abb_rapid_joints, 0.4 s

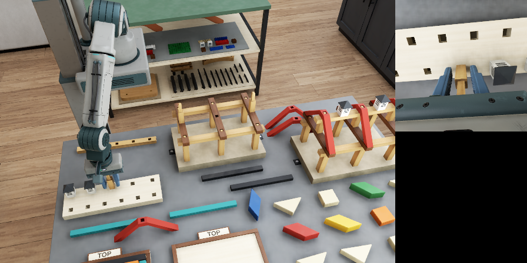R joints 86 56 -19 82 22 45 -22, -18 -595 896, 0 0 -100, -100 0 0, 32. Torso joints 611. Base. Camera 169 -1289 1816, 11 68 -73, 98 -20 -4
MoveAbsJ [85.8,56.4,-18.8,82.1,22.4,45.0,-22.4], vmax, fine, tool0;
g_MoveTo 32.2;
Set_torso [610.8];
Set_base [0.0,0.0,0.0];

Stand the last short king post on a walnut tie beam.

MoveAbsJ [85.8,56.4,-18.8,82.0,22.4,45.0,-22.4], vmax, fine, tool0;
g_MoveTo 0.2;
